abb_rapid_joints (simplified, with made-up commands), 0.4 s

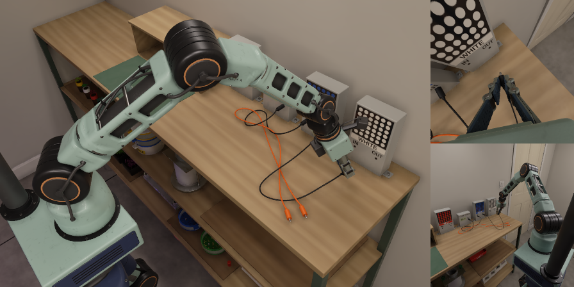R joints 34 48 16 89 -31 22 25, 650 -266 66, 39 -17 -91, -40 -92 0, 12. Torso joints 412. Base. Camera -42 -630 876, 42 59 -69, 76 -64 -8
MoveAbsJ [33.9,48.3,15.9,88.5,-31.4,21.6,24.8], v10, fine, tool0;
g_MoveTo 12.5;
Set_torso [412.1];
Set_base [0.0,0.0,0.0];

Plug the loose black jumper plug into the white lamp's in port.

MoveAbsJ [40.7,52.7,29.1,82.8,-32.3,27.0,5.7], v150, fine, tool0;
g_MoveTo 0.0;
